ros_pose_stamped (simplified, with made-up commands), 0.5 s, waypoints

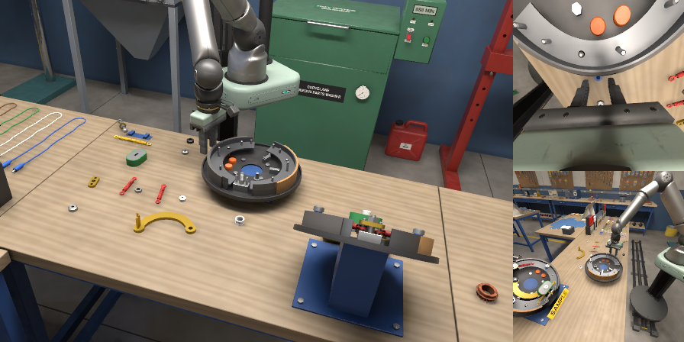R 346 -343 856, 0 0 -100, 40 -92 0, 35. Base. Camera 1275 -892 1507, -65 51 -56, 58 81 7
pose: {position: {x: 0.3455, y: -0.3429, z: 0.8564}, orientation: {x: -0.979, y: -0.206, z: -0.002, w: 0.000}}
gripper: {position: 0.0354}
base: {forward: 0.0000, left: 0.0000, turn_left: 0.000}

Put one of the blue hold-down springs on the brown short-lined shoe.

pose: {position: {x: 0.3458, y: -0.3421, z: 0.8133}, orientation: {x: -0.978, y: -0.206, z: 0.001, w: -0.003}}
base: {forward: 0.0001, left: 0.0001, turn_left: 0.000}
